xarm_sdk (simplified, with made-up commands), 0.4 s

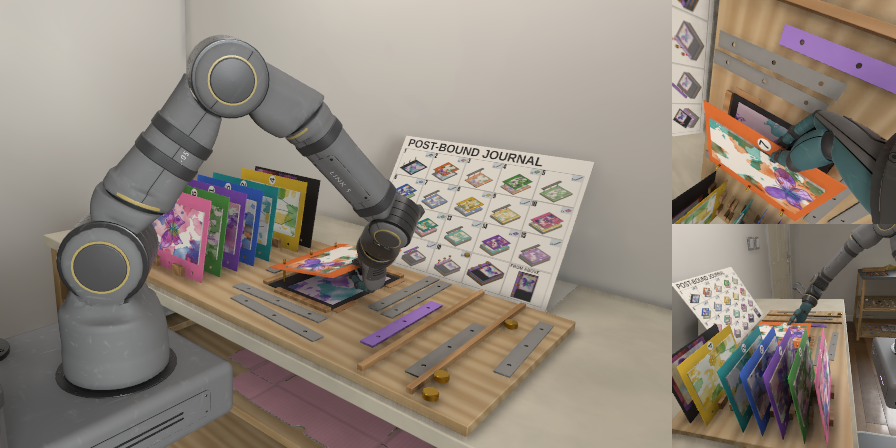R 488 -65 903, 44 88 -16, 6 -21 -98, 0, tips 13 35 104, 18 43 105, 3 42 105. Base. Camera -280 -631 1254, 75 60 -28, 64 -77 5
arm.set_servo_cartesian([488.4, -65.5, 902.7, -99.5, -8.7, -25.3])
arm.set_gripper_position(0)
arm.move_thumb(13.3, 35.2, 104.1)
arm.move_index(17.8, 43.2, 104.6)
arm.move_middle(2.5, 42.5, 104.8)
base.move(0.0, 0.0, 0.0)

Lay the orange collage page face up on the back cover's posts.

arm.set_servo_cartesian([488.8, -63.3, 887.1, -104.2, -10.7, -24.5])
arm.move_thumb(18.0, 67.2, 85.1)
arm.move_index(15.6, 23.7, 93.4)
arm.move_middle(4.2, 31.3, 98.0)
